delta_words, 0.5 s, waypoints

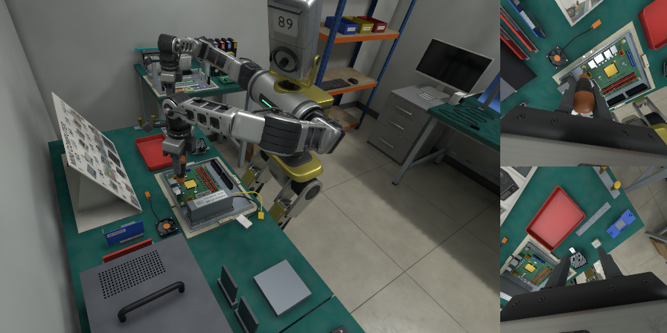R -246 557 1031, 0 100 0, -4 0 100, 52. L -142 582 655, 0 100 0, 25 0 97, 28. Base. Camera 777, 8 64 76, 99 -13 0

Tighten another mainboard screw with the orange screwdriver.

R right 0 L right 1 ccw 64 close 10 B500500500
